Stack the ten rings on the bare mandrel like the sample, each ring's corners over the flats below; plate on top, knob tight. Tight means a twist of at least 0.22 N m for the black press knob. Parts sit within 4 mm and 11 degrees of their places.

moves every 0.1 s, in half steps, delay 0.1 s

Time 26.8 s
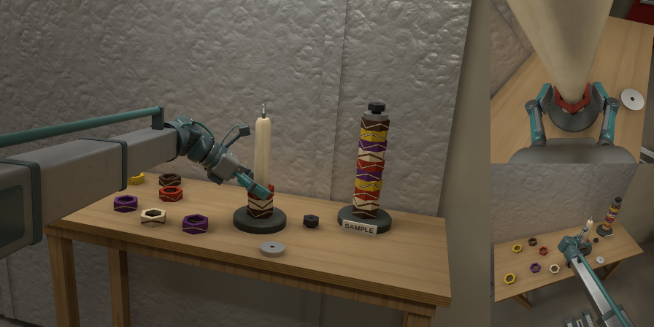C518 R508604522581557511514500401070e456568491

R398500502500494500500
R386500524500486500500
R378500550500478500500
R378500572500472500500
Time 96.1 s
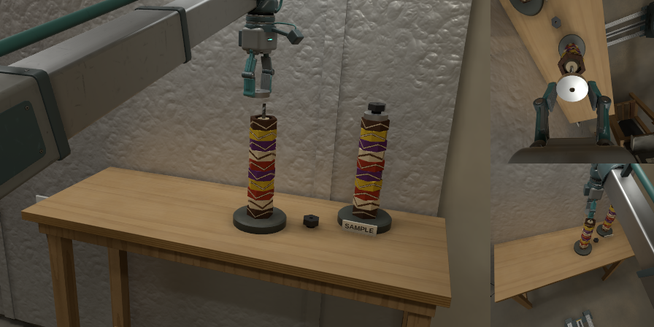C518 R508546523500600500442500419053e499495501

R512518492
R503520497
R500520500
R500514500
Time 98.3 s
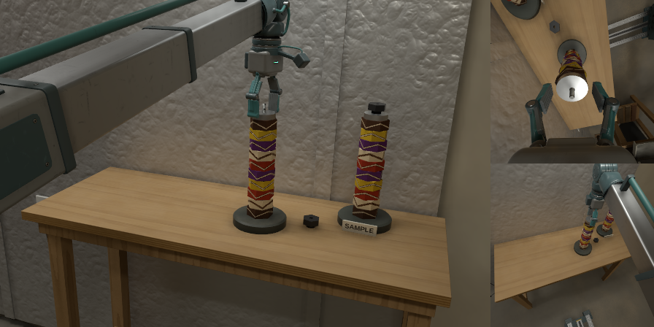C518 R511556522500600500442500419069e500505500

R509444495
R523446487500498500500
R550466475500496500500
R576488462501494501500
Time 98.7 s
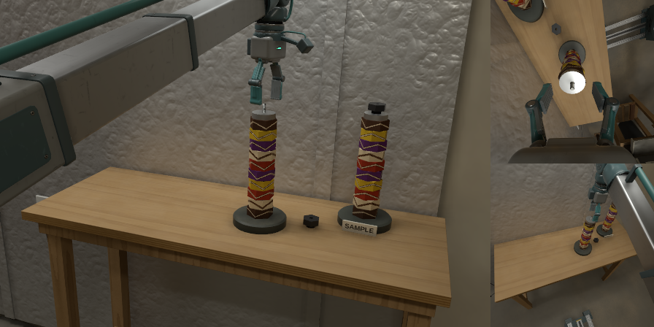C518 R514548520500600500443500418069e503497498

R595512456
R601536459503498503496
R593566474
R581592488501504501491
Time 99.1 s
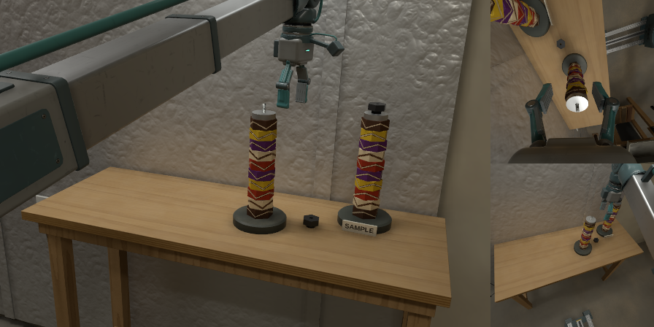C518 R530552513498600501444500417068e518501492

R565614500501508501500
R551624508500510500495
R539630510500508500500
R528632512500508500500
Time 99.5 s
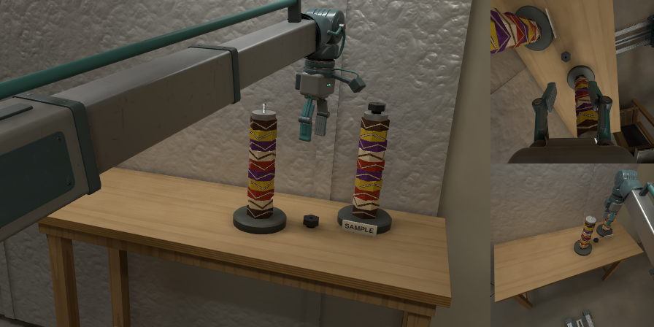C518 R539572514498600501440500420055e528519492

R518632516499508499500
R509632519499508499500
R502632520499506496500
R498626518499504496500
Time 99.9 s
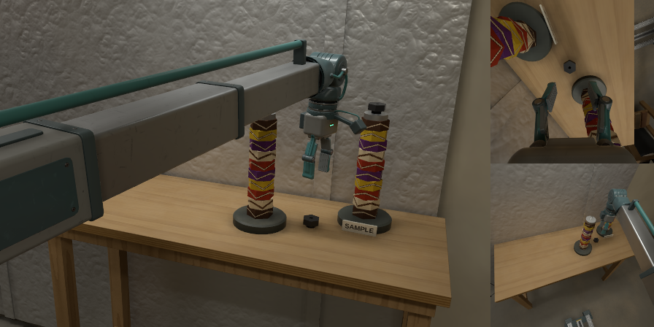C518 R542598517499600501437500423055e530539495

R495606513
R497580508499502499500
R498546504
R499520501
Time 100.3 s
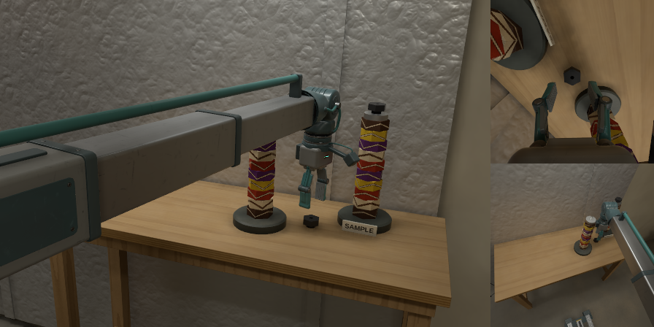C518 R541610519500600500436500423055e529553497

hold
hold
hold
R500516500
R500530500
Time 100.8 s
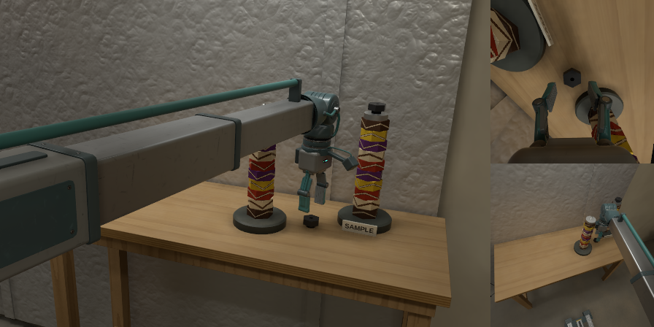C518 R541611519500600500436500423055e528554497

R500546500500502500500
R500550500
R500542500
R500530500500500500470
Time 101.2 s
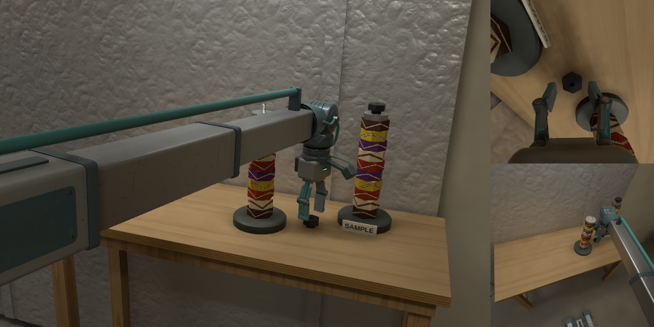C518 R541618519500600500435500424055e528560497

R500518500
hold
hold
hold
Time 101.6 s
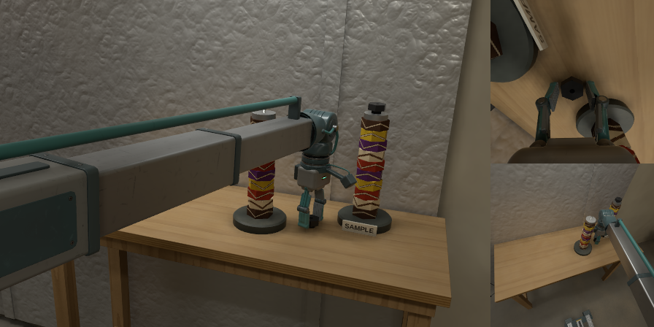C518 R541621519500600500435500424037e528563497

hold
hold
hold
R500480500
R501454499
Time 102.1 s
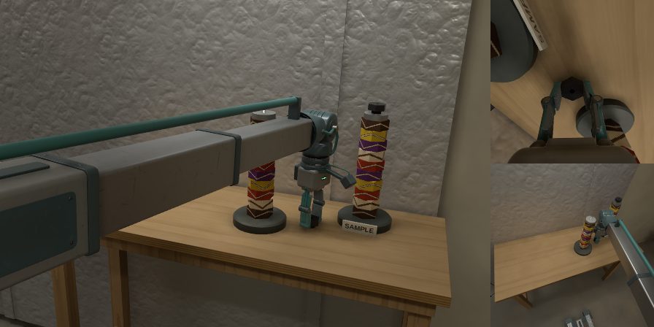C518 R541621519500600500435500424036e528562497

R503416494500494500500
R506390489501488501500
R506372483501480501500
R507368478501472501500
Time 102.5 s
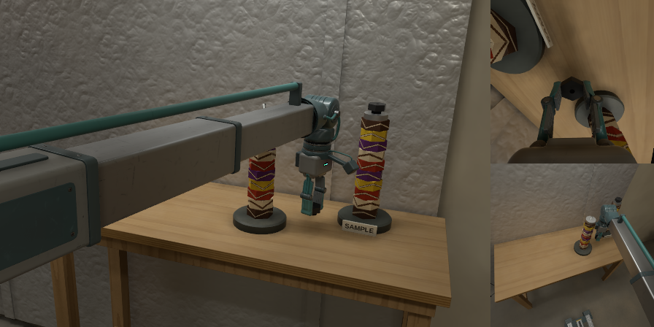C518 R542607518500600500438500421036e529548496

R501366477500462500500
R497368479500456500500
R491374484499454499500
R486382488499454499500
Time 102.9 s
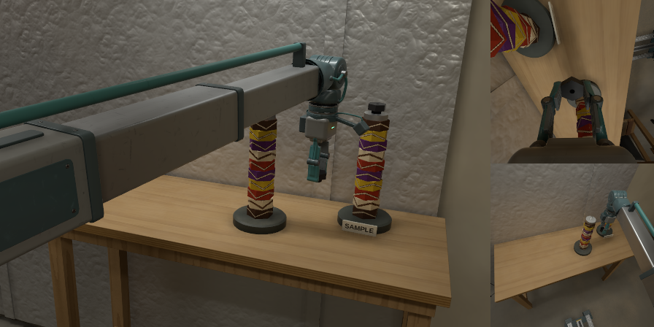C518 R542585514499600501457500410036e529528492

R483388494499454499500
R482394498499452499500
R482398501499452499500
R479402503499452499500
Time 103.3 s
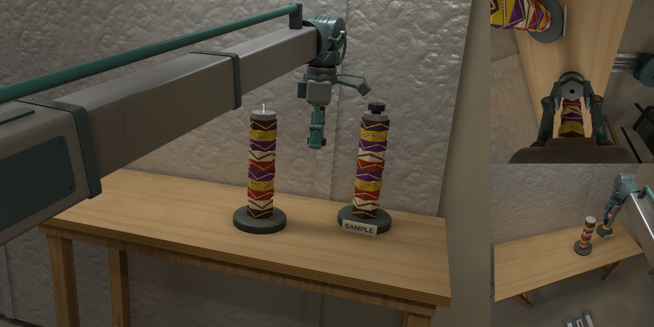C518 R539564513500600500486500401036e526511492

R474412505500452500500
R469422504500452500500
R461438508500454500500
R454448510500454500500
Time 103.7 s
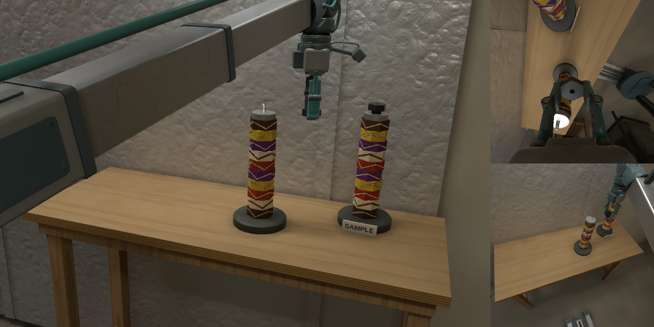C518 R534550514501600500515500401036e521498493

R446462512500454500500
R441470513500452500500
R436480513500452500500
R432488514499452501500
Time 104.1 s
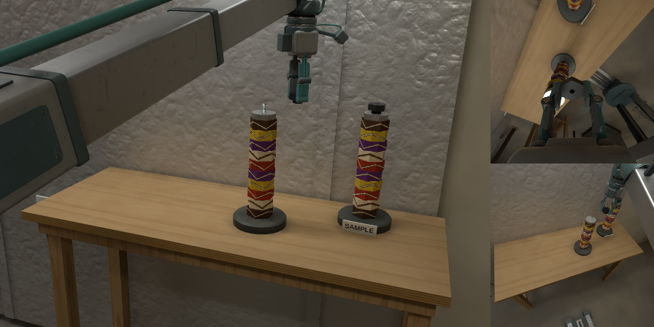C518 R526544515501600500538500407036e513493494

R420494514500456503500
R416498512500460503500
R420502508501472501500
R433504505500482500500
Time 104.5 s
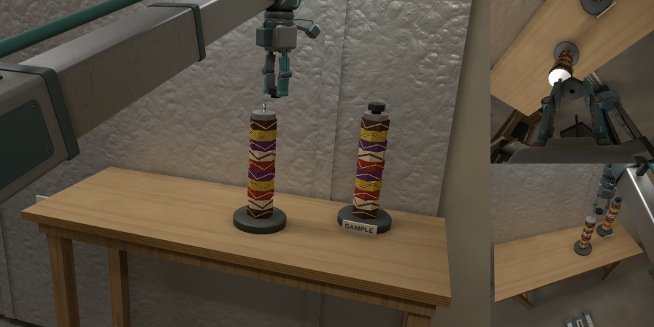C518 R513543518500600500560500420036e501493496

R459504503
hold
hold
hold
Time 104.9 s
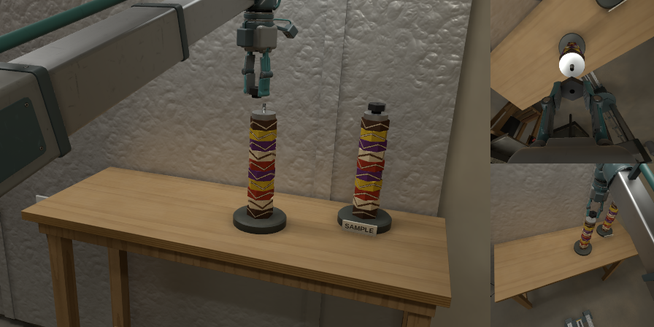C518 R506544518500600500564500423036e496493496

R515502510
R528504521
R530512524
R522520518
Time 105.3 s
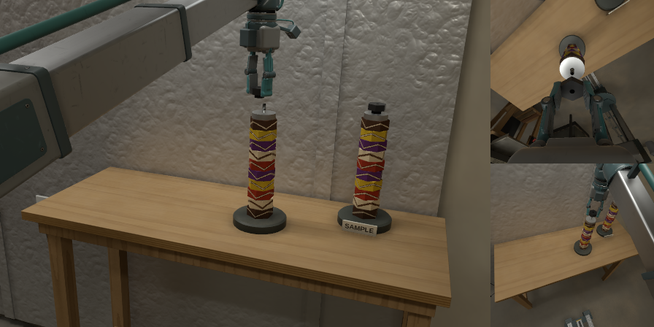C518 R509545521500600500564500423036e499494499

R511526509
R504524504
R501518501
hold
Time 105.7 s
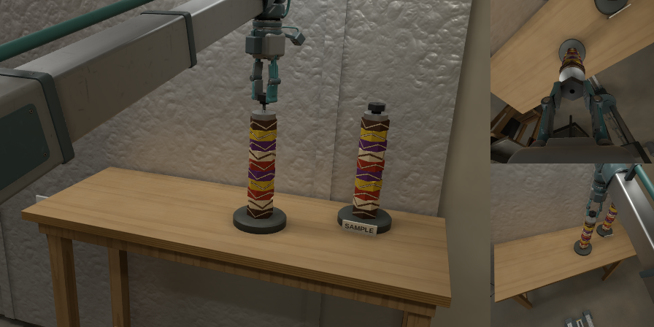C518 R510549522500600500564500423036e500497500

hold
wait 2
R500506500
R500514500
R500518500
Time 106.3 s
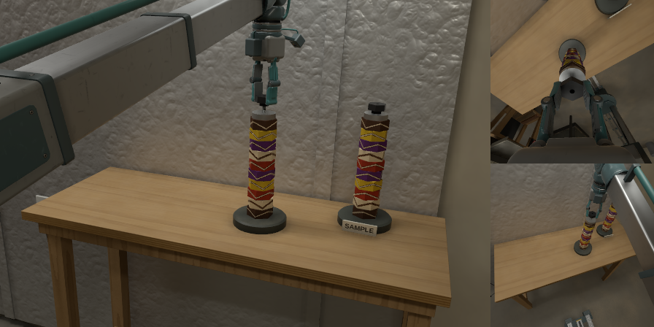C518 R510550522500600500564500423036e500498500

R500516500500506500500
R500510500500534500500
R500506500500568500500
R500504500500600500500
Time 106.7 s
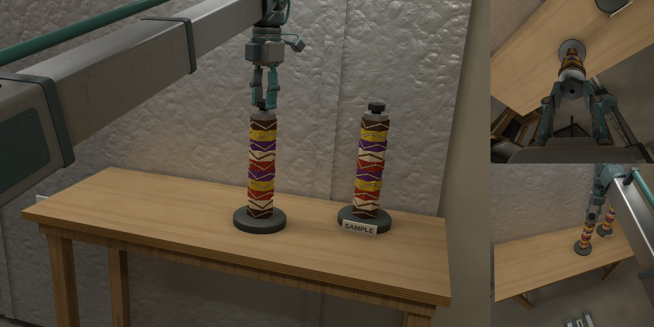C518 R510551522500600500551500414036e500500500

R500504500500618500500
R500504500500628500500
R500504500500634500500
R500504500500634500500
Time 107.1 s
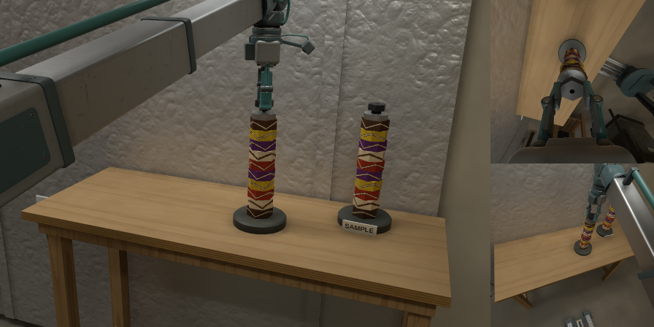C518 R510552522500600500493500400036e500500500

R500504500500634500500
R500504500500634500500
R500504500500634500500
R499504499500634500500
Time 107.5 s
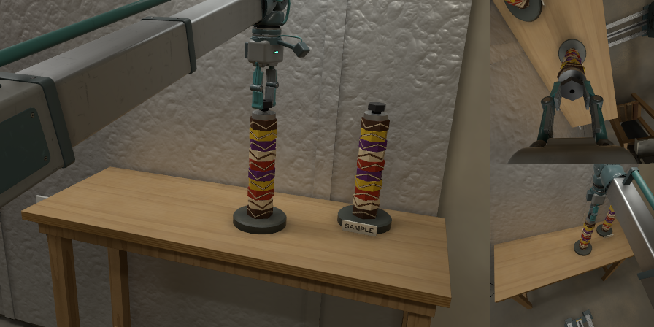C518 R510552522500600500420500441036e500500500

R499504499500634500500
R499504499500636500500
R499504499500636500500
R499504499500634500500
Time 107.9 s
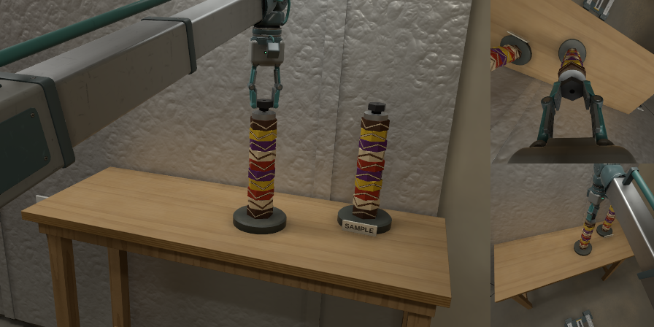C518 R511552522500600500401500514036e500500500

R499504499500634500500
R499504499500634500500
R499504499500634500500
R499504499500634500500
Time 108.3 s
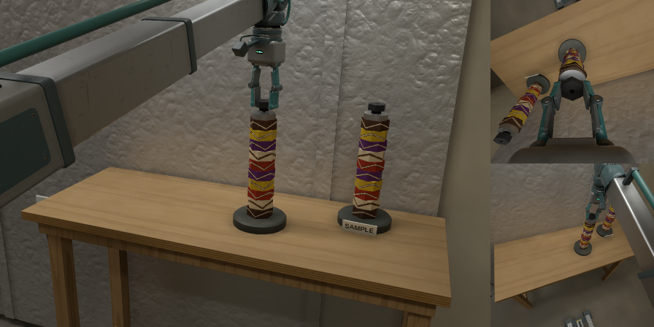C518 R511552522500600500431500573036e501500500

R497504500500634500500
R497504500500634500500
R497504500500634500500
R497504500500634500500
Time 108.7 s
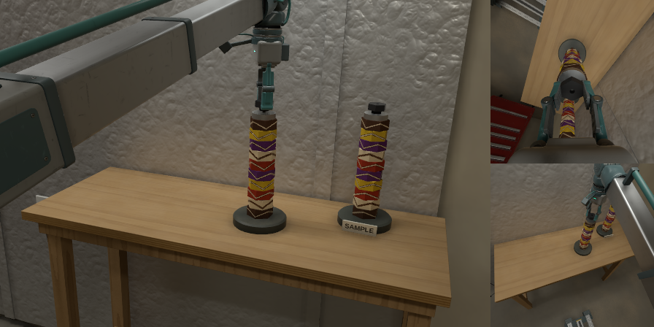C518 R511552522500600500501500600036e501500500

R497504500500634500500
R497504500500634500500
R497504500500634500500
R497504500500626500500
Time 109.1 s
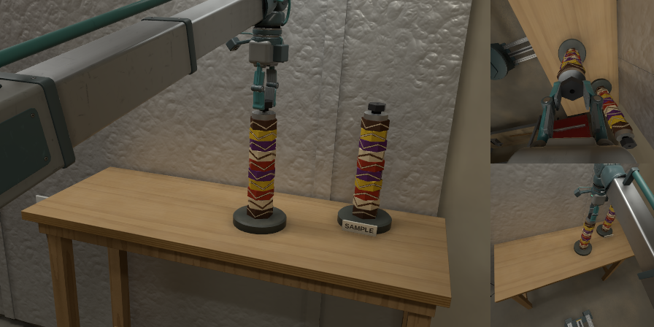C518 R511552522500600500571500571036e500500500

R499504501500612500500
R499504501500586500500
R499504501500560500500
R499504501500534500500
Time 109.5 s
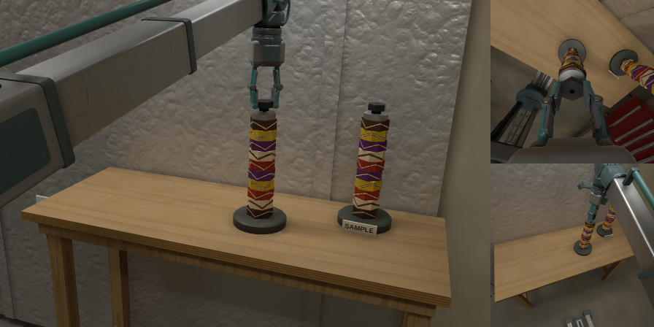C518 R511552522500600500599500514036e500500500

R499504501500516500514
R499504501500498500500
R499504501500482500500
R500500500500456500500
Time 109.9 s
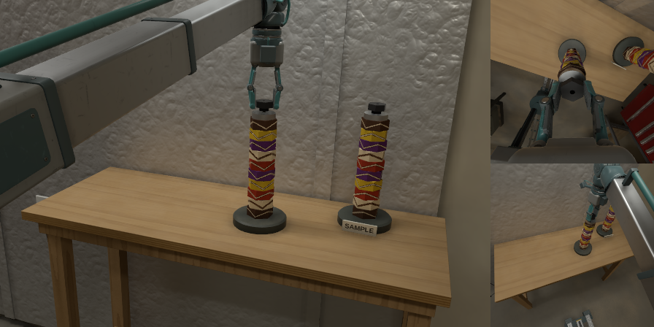C518 R510552522500600500600500509049e500501500

R500500500500428500500
R500500500500398500500
R500500500500376500500
R500500500500364500500
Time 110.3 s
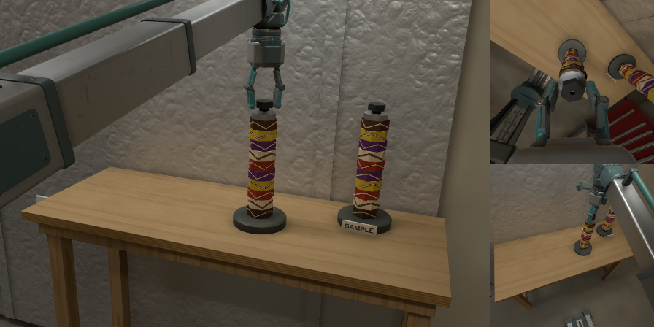C518 R510552522500600500587500550050e500501500

R500500500500360500500
R500500500500360500500
R500500500500360500500
R500500500500360500500
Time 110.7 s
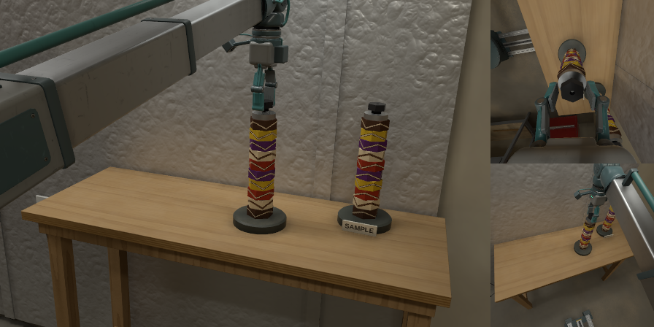C518 R510552522500600500514500599050e500501499

R500500500499358501500
R500500500499358501500
R500500500500358500500
R500500500500358500500
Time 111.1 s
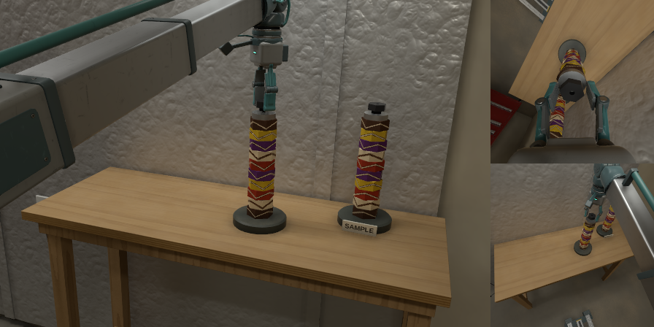C518 R510552522500600500445500584050e501501500

R500500500500358500500
R500500500500360500500
R500500500500360500500
R500500500500360500500
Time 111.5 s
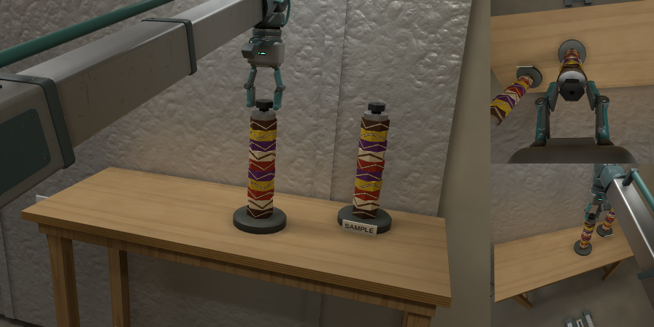C518 R510552522500600500402500517050e500501500

R500500500500358500500
R500500500500358500500
R500500500500358500500
R500500500500358500500
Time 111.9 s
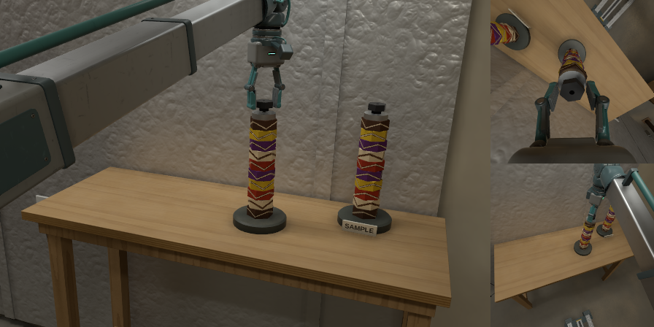C518 R510552522500600500427500432050e500501500

R500500500500360500500
R500500500500360500500
R500500500500362500500
R500500500500370500500
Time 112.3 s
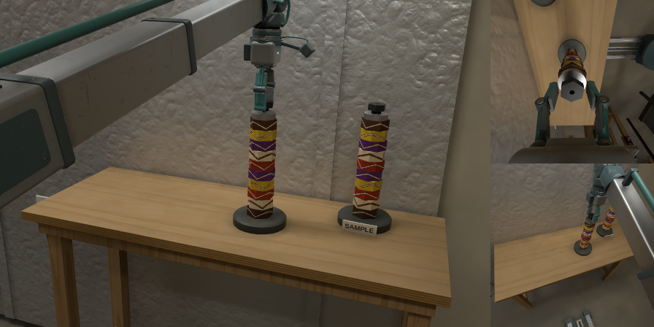C518 R510552522500600500489500401050e500501500

R500500500500386500500
R500500500500418500500
R500500500500450500475
R500500500500476500500
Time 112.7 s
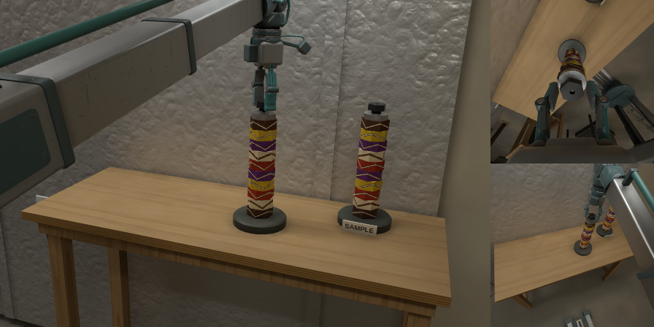C518 R510552522500600500549500413050e500501500

R500500500500490500500
hold
hold
hold
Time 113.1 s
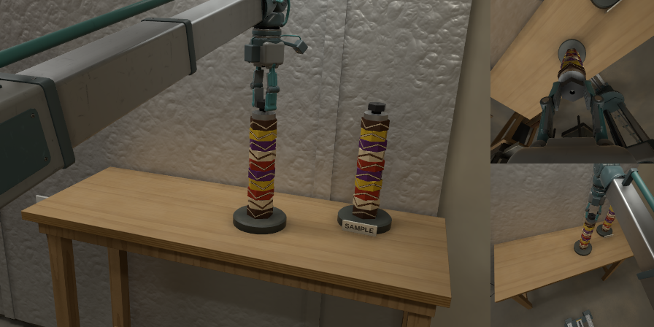C518 R511552522500600500555500416036e500501500

hold
hold
R500500500500532500500
R500500500500568500500
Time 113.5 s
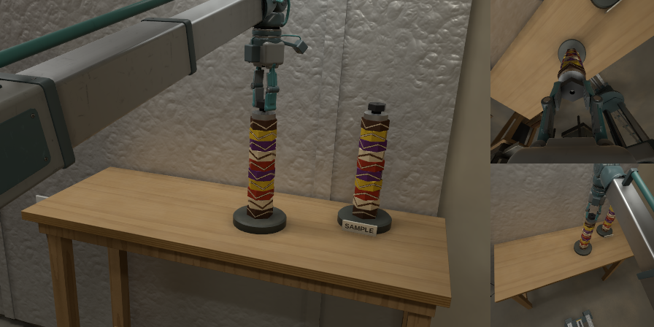C518 R511552522500600500555500416035e500501500

R500500500500606500500
R500500500500626500500
R500500500500636500500
R500500500500640500500
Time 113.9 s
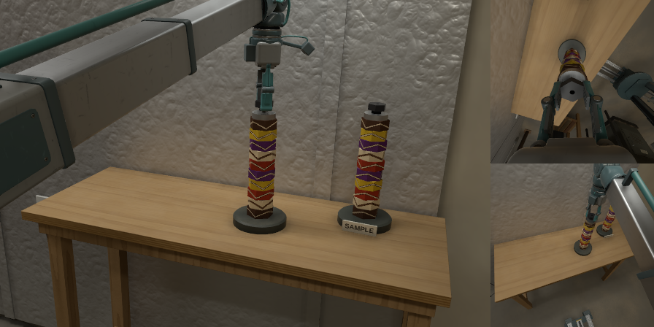C518 R511552522500600500489500401035e500501500

R500500500500642500500
R500500500500642500500
R499500499500642500500
R499500499500642500500
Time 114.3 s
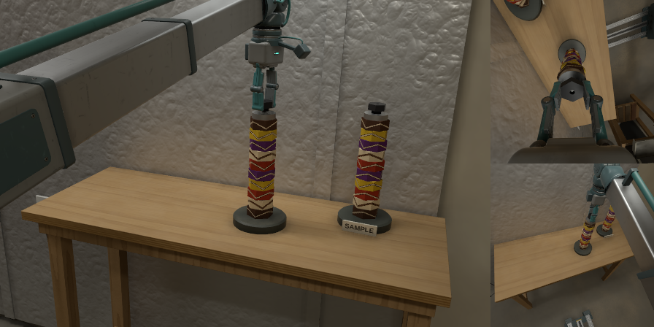C518 R511552522500600500426500433035e501501500

R499500499500642500500
R499500499500642500500
R499500499500642500500
R499500499500642500500
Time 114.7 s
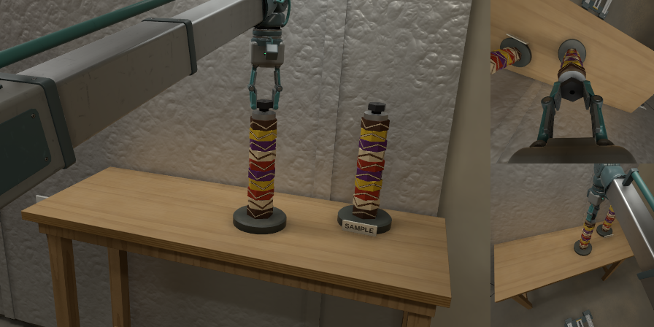C518 R511552522500600500402500519035e501501500

R499500499500642500500
R499500499500642500500
R499500499500640500500
R497500500500640500500
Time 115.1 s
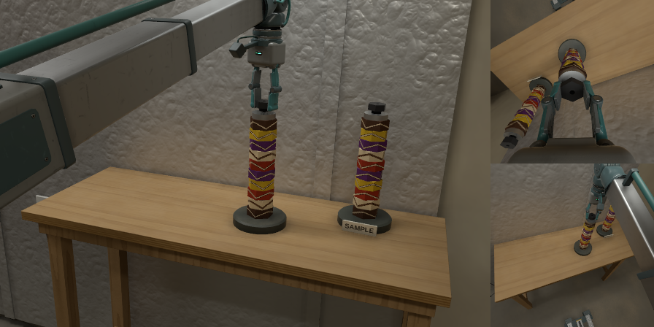C518 R511552522500600500447500585035e500501499

R497500500500642500500
R497500500500642500500
R497500500500642500500
R497500500500642500500
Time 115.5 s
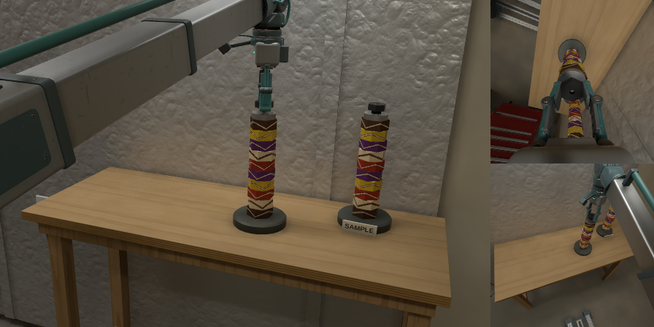C518 R511552522500600500515500599035e500501500

R497500500500642500500
R497500500500640500500
R497500500500628500500
R499500501500614500500
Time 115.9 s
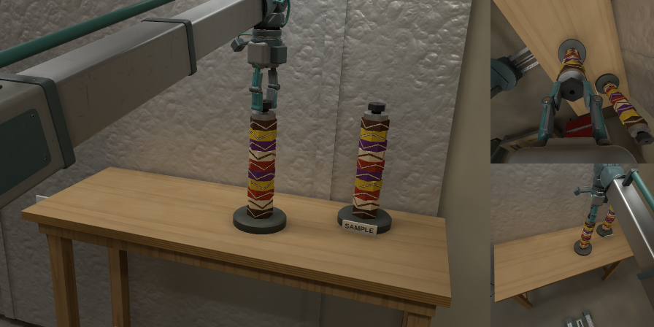C518 R511552522500600500587500549035e500501500

R499500501500586500500
R499500501500560500500
R499500501500534500500
R499500501500516500515
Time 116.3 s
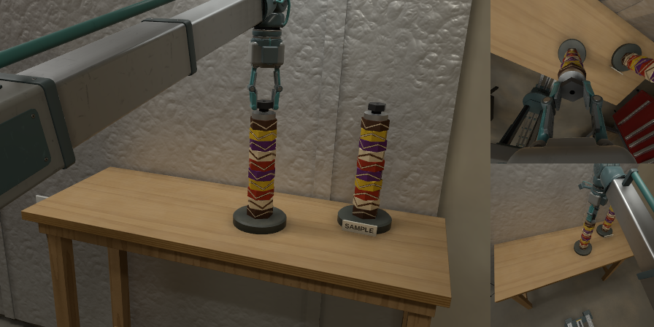C518 R511552522500600500599500511035e500501500

R499500501500498500500
R499500501500480500500
R499500501500454500500
R500500500500426500500
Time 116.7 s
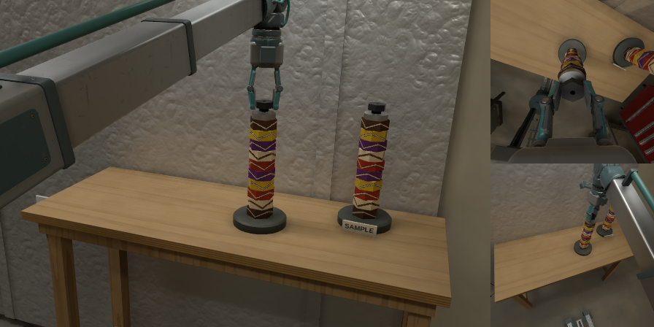C518 R510552522500600500599500517050e500501500

R501500499500398500500
R501500499500376500500
R501500499500366500500
R500500500500360500500
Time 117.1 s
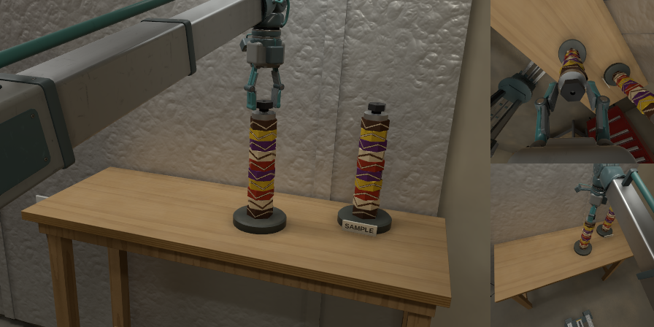C518 R510552522500600500568500573050e500501500

R500500500500360500500
R500500500500358500500
R500500500500358500500
R500500500500358500500
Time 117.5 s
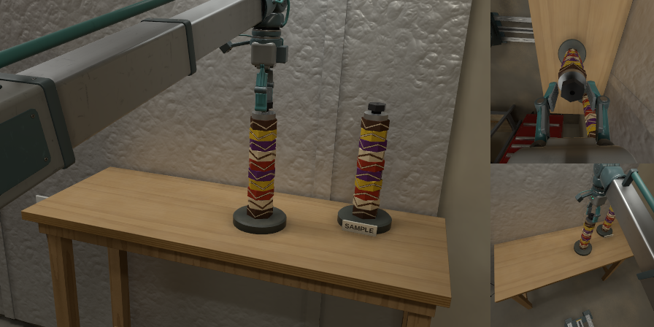C518 R510552522500600500493500600050e500501499

R500500500499360501500
R500500500499360501500
R500500500500358500500
R500500500500358500500
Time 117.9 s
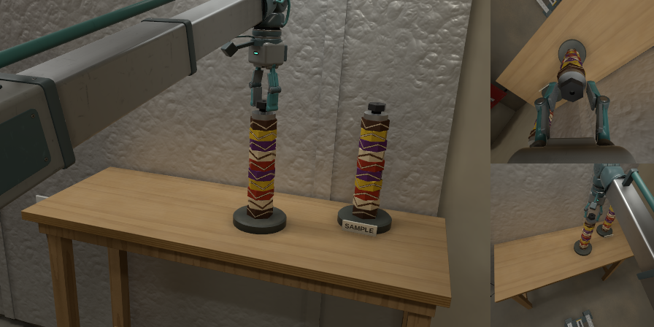C518 R510552522500600500430500571050e501501500

R500500500500358500500
R500500500500360500500
R499500501500360500500
R500500500500358500500
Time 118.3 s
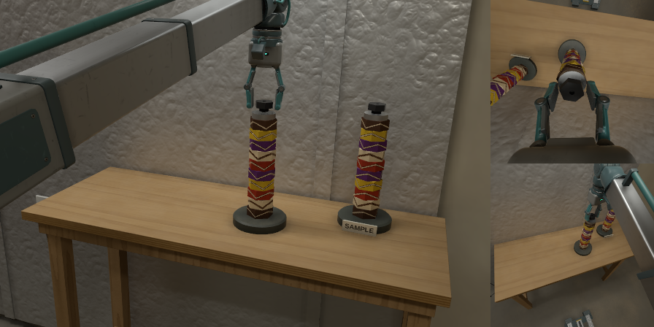C518 R510552522500600500401500487050e500501500

R500500500500358500500
R500500500500358500500
R500500500500360500500
R500500500500358500500
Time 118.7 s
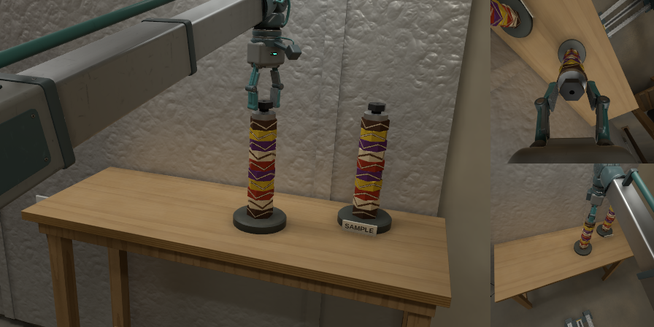C518 R510552522500600500434500425050e500501500

R500500500500358500500
R500500500500360500500
R500500500500372500500
R500500500500388500500
